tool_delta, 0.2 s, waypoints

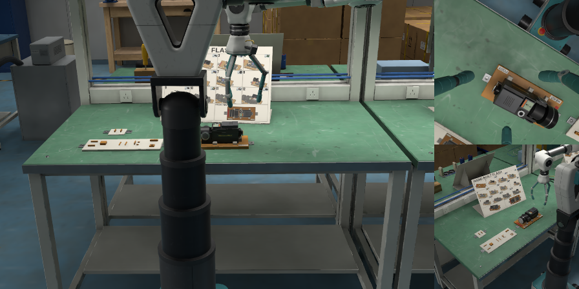R 63 429 1536, 0 100 0, -100 0 2, 104, tips 0 -59 200, 50 29 200, -50 29 200. Base. Camera 1398, -1 35 94, 100 2 0

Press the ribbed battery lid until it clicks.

R508495497500501500504t500498500i502501500m498501500 B500500500
